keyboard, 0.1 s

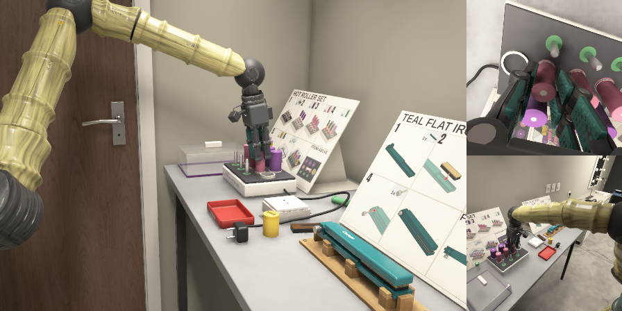R 80 279 1203, 15 99 5, -30 0 95, 27. Camera 1240, 0 23 97, 100 -1 0

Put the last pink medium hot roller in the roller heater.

> z10
